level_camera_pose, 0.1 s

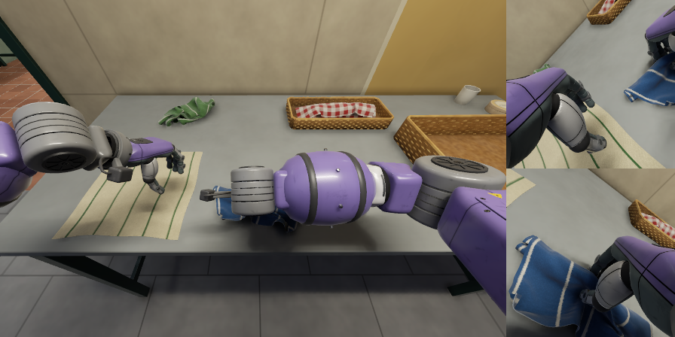R 1 444 280, 0 100 0, 16 0 99, 7, tips 17 37 123, 21 60 125, 4 59 124, -12 59 122. L -196 357 283, 0 100 0, -39 0 -92, 49, tips 15 -15 125, 21 -79 125, 4 -79 125, -13 -80 122. Base. Head 0 49. Camera 461, 0 75 66, 100 0 0
R500611320500600500516500599007t500500500i500500500m500500500r500500500 L451589321500600500461500408049t500500500i500500500m500500500r500500500 B500500500 E500500

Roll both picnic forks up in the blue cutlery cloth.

R500611320500600500516500599000t501521492i499486495m500496498r501495498 L451589321500600500461500408050
